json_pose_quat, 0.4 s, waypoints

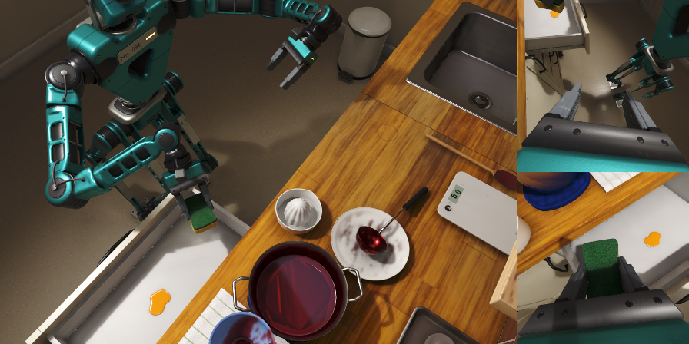R 534 -259 944, 60 -27 -76, -42 -91 0, 54. L 466 194 1024, -30 -66 -69, -91 41 0, 75. Camera 919 -557 1910, -29 43 -85, 81 59 2
{"right": {"position": [0.534, -0.259, 0.944], "rotation": [0.073, 0.915, -0.200, 0.342], "gripper": 0.054}, "left": {"position": [0.466, 0.194, 1.024], "rotation": [0.330, 0.498, -0.773, 0.211], "gripper": 0.075}}

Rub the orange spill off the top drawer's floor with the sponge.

{"right": {"position": [0.542, -0.289, 0.926], "rotation": [0.122, 0.877, -0.330, 0.328], "gripper": 0.053}}
